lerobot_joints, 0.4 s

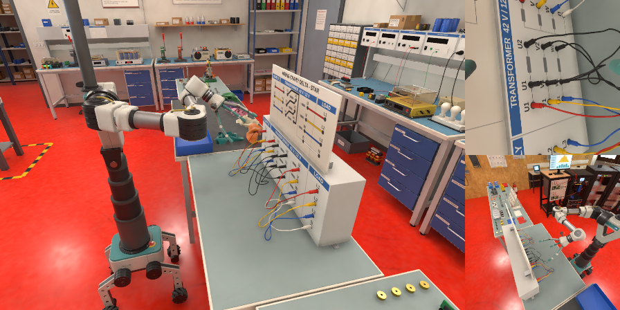R joints 89 36 -90 127 41 -111 -50, 633 -149 1137, 69 -34 -64, -37 60 -71, 175, tips 0 -96 200, 84 48 199, -84 48 199. Torso joints 394. Base. Camera 258 -1279 1619, 24 85 -48, 96 -28 -1
{"j1.pos": 89.5, "j2.pos": 35.9, "j3.pos": -89.6, "j4.pos": 126.6, "j5.pos": 41.4, "j6.pos": -110.6, "j7.pos": -50.4, "grip.pos": 100, "thumb_x.pos": 0.0, "thumb_y.pos": -96.2, "thumb_z.pos": 199.8, "index_x.pos": 83.6, "index_y.pos": 47.9, "index_z.pos": 199.5, "middle_x.pos": -83.7, "middle_y.pos": 48.3, "middle_z.pos": 199.2, "t1.pos": 394.3, "forward.pos": 0.0, "left.pos": 0.0, "turn_left.pos": 0.0}

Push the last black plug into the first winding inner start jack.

{"j1.pos": 111.2, "j2.pos": 21.7, "j3.pos": -97.9, "j4.pos": 111.9, "j5.pos": 79.9, "j6.pos": -115.6, "j7.pos": -21.7, "grip.pos": 100, "thumb_x.pos": 0.0, "thumb_y.pos": -96.3, "thumb_z.pos": 199.8, "index_x.pos": 83.8, "index_y.pos": 47.9, "index_z.pos": 199.4, "middle_x.pos": -83.5, "middle_y.pos": 48.3, "middle_z.pos": 199.9, "t1.pos": 394.4, "forward.pos": 0.2, "left.pos": 0.0, "turn_left.pos": 0.0}
